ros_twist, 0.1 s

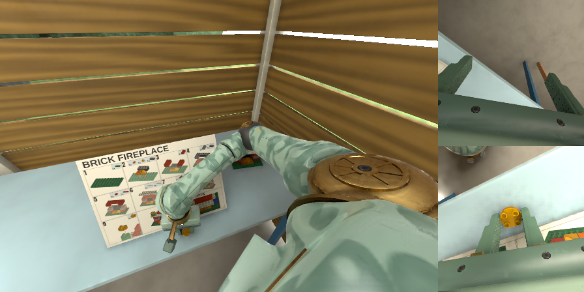R 375 -136 753, 0 1 -100, 65 76 1, 31. L 351 290 1009, 0 0 -100, 0 100 0, 110. Base. Head -48 40. Camera 154 -63 1309, 51 -57 -64, -74 -67 0

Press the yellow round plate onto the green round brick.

right_twist: {linear: {x: 0.004, y: 0.001, z: 0.189}, angular: {x: 0.00, y: 0.01, z: 0.35}}
right_gripper: {position: 0.000}
left_twist: {linear: {x: 0.000, y: 0.000, z: 0.000}, angular: {x: 0.00, y: 0.00, z: 0.00}}
left_gripper: {position: 0.110}
cmd_vel: {linear: {x: 0.000, y: 0.000}, angular: {z: 0.00}}
head: {pan: 0.00, tilt: 0.00}
